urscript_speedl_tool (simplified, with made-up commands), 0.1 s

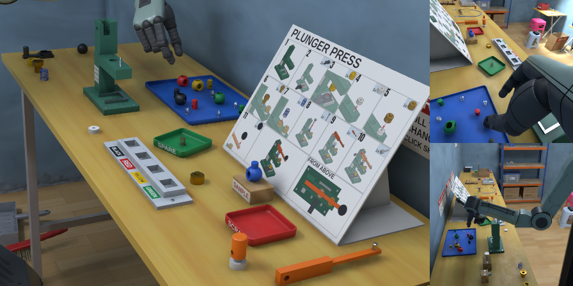R -72 491 1628, 45 89 -9, -26 3 -97, 23, tips 20 26 148, 20 85 150, 8 52 89, -13 48 80. Camera 623, 2 40 91, 100 -6 0

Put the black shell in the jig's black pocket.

speedl(in_tool([-0.094, 0.005, 0.124, -0.07, -0.59, -0.06]), a=5)
rq_move(204)
set_thumb([0.000, 0.000, 0.000])
set_index([0.000, 0.000, 0.000])
set_middle([0.000, 0.000, 0.000])
set_ring([0.000, 0.000, 0.000])
